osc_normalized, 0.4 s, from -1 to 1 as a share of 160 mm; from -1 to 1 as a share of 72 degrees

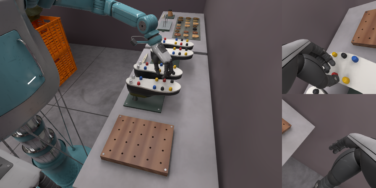R 407 -197 240, 0 0 -100, 100 0 0, 96, tips 15 -12 123, 21 106 124, 4 106 125. L 504 378 152, 0 0 -100, -91 42 0, 22, tips 15 -28 124, 24 -66 126, 6 -66 126. Base. Camera 627 -218 586, -26 68 -68, 94 34 -1

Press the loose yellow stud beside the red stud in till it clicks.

[0.000, 0.000, 0.000, 0.000, 0.000, 0.000, -1.00, 0.000, 0.000, 0.000, 0.000, 0.000, 0.000, 0.000, 0.000, 0.000, -0.014, -0.010, -0.154, 0.003, -0.001, -0.015, 0.53, 0.000, 0.000, 0.000, 0.000, 0.000, 0.000, 0.000, 0.000, 0.000, 0.000, 0.000, 0.000]
